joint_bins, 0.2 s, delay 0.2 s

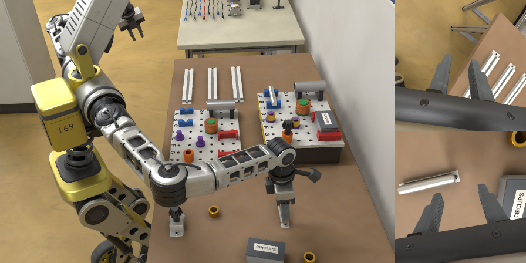R joints 110 89 -112 85 -92 82 27, 384 -568 91, 10 -5 -99, -50 -87 0, 51. L joints 92 89 -69 115 -98 101 -76, 378 456 224, 28 20 -94, 95 -16 25, 26. Torso joints 392. Base. Camera -155 -1159 976, 35 71 -61, 88 -48 -6

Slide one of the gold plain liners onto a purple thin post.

116 122 126 91 143 110 96 119 128 128 128 128 128 128 128 61 128 128 128 128
